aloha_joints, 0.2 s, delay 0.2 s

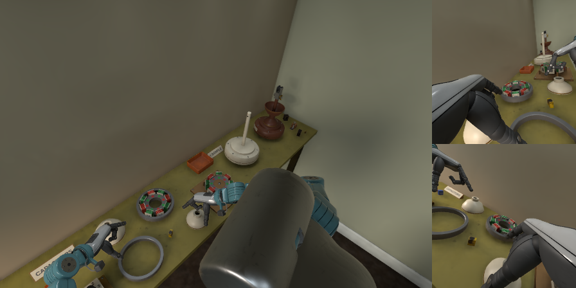R joints 25 59 -44 124 31 -44 59, 450 -188 845, 7 38 -92, 98 13 13, 71, tips 15 -12 123, 15 104 124, 6 43 74. L joints 44 28 -36 81 87 -55 -18, 545 82 874, -17 -56 -81, -75 61 -26, 72, tips 15 12 123, 15 -106 124, 6 -44 75. Torso joints 290. Base. Camera 50 219 1733, 47 -59 -65, -73 -68 8
[0.774, 0.492, -0.633, 1.407, 1.522, -0.965, -0.315, 0.75, 0.015, 0.012, 0.123, 0.015, -0.106, 0.124, 0.006, -0.044, 0.075, 0.443, 1.031, -0.769, 2.156, 0.534, -0.763, 1.025, 0.74, 0.015, -0.012, 0.123, 0.015, 0.104, 0.124, 0.006, 0.043, 0.074, 0.290, 0.000, 0.000, 0.000]

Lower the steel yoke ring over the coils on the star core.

[0.788, 0.489, -0.634, 1.372, 1.568, -1.023, -0.475, 0.47, 0.015, -0.009, 0.125, 0.015, -0.090, 0.126, 0.006, -0.044, 0.074, 0.535, 1.020, -0.833, 2.135, 0.632, -0.736, 0.867, 0.53, 0.015, 0.003, 0.124, 0.015, 0.090, 0.126, 0.006, 0.043, 0.075, 0.290, 0.000, 0.000, 0.000]
